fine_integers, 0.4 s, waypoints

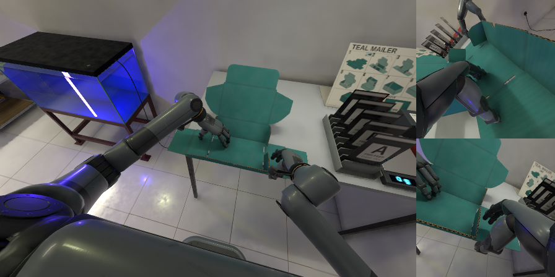R 446 -155 838, 13 21 -97, 98 -19 9, 58, tips 17 9 123, 27 84 124, 6 83 125, -16 84 121. L 543 94 796, 7 -2 -100, 6 100 -2, 96, tips 17 10 122, 29 -106 123, 6 -107 124, -18 -107 121. Base. Camera 119 17 1369, 60 14 -79, 23 -97 0
44622,-15480,83759,-23332,-19467,-3653,5816,1673,915,12321,2699,8440,12449,560,8323,12455,-1587,8354,12110,54316,9403,79650,868,30660,-337,9600,1728,1011,12163,2911,-10643,12328,560,-10697,12437,-1797,-10684,12131,0,0,0

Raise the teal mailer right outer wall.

44612,-16224,83691,-23189,-19357,-3716,5773,1676,949,12427,2677,8408,12448,560,8385,12458,-1548,8429,12115,54133,9583,78142,1003,30845,72,9600,1627,813,12156,2871,-10662,12353,560,-10472,12651,-1761,-10683,12134,1,0,0
